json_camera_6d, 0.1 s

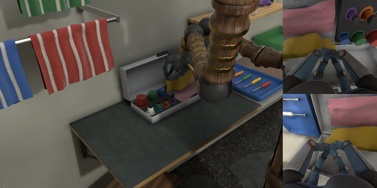R 295 -173 1478, -1 48 88, -99 -12 5, 1, tips 0 -12 174, 10 -2 172, 1 9 172, -11 1 173. L 148 -90 1382, -28 61 74, -17 73 -66, 0, tips 0 8 180, 11 1 181, -1 -11 181, -10 0 180. Base. Camera 1541, -5 -85 -52
{"right": {"position": [0.295, -0.173, 1.478], "rotation": [-0.132, 0.869, -0.476, -0.991, -0.122, 0.052], "gripper": 0.001, "thumb": [0.000, -0.012, 0.174], "index": [0.010, -0.002, 0.172], "middle": [0.001, 0.009, 0.172], "ring": [-0.011, 0.001, 0.173]}, "left": {"position": [0.148, -0.090, 1.382], "rotation": [0.945, 0.313, 0.098, -0.172, 0.729, -0.662], "gripper": 0.000, "thumb": [0.000, 0.008, 0.180], "index": [0.011, 0.001, 0.181], "middle": [-0.001, -0.011, 0.181], "ring": [-0.010, 0.000, 0.180]}, "base": [0.000, 0.000, 0.000]}

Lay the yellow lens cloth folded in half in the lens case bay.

{"right": {"position": [0.297, -0.168, 1.480], "rotation": [-0.132, 0.869, -0.476, -0.991, -0.122, 0.052], "gripper": 0.000, "thumb": [0.000, -0.003, 0.168], "index": [-0.003, 0.000, 0.163], "middle": [0.000, -0.005, 0.162], "ring": [0.007, 0.000, 0.162]}, "left": {"position": [0.150, -0.088, 1.382], "rotation": [0.945, 0.313, 0.098, -0.172, 0.729, -0.663], "gripper": 0.000, "thumb": [0.000, -0.016, 0.165], "index": [-0.022, 0.000, 0.156], "middle": [0.000, 0.023, 0.157], "ring": [0.023, 0.000, 0.157]}, "base": [0.000, 0.000, 0.000]}
